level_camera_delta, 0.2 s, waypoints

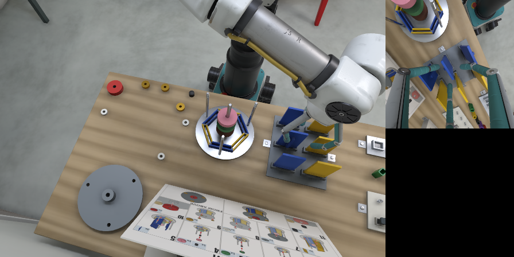R 265 631 261, 0 100 0, 96 -1 27, 61, tips 0 -37 199, 32 19 200, -32 19 200. Camera 738, -3 91 41, 100 3 0

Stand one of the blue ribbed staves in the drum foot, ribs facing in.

R500500500500500500485t500505501i489493498m506496501
